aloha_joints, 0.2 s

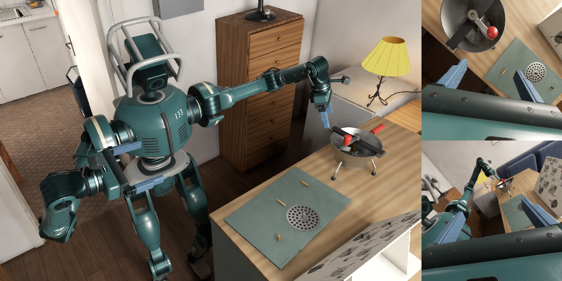R joints 70 40 -15 91 -50 88 -15, 424 -168 457, -8 99 -15, 97 4 -25, 110. L joints 106 89 -72 98 -100 109 40, 376 554 285, 27 20 -94, 59 -81 0, 90. Torso joints 427. Base. Camera 1027 -327 978, -69 39 -61, 52 85 -4
[1.854, 1.557, -1.264, 1.711, -1.737, 1.903, 0.696, 0.82, 1.219, 0.692, -0.261, 1.585, -0.864, 1.534, -0.263, 1.00, 0.427, 0.000, 0.000, 0.000]

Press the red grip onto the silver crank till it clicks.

done
